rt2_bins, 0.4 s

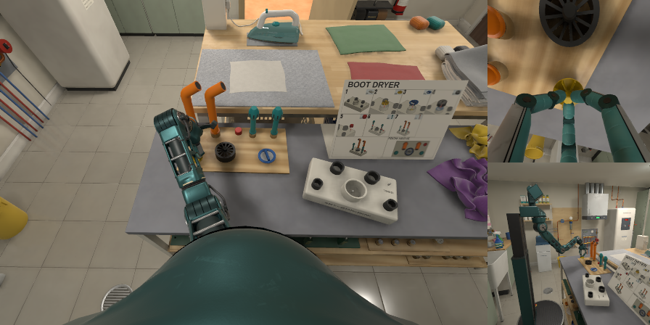R 572 190 872, -1 0 -100, -99 16 1, 9, tips 0 -14 150, 11 6 150, -10 6 150. Base. Camera 100 1 1535, 55 0 -84, 1 -100 0

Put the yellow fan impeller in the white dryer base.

0 120 70 152 125 132 93 255 128 128 128 128 128 128 128 128 128 128 128 128
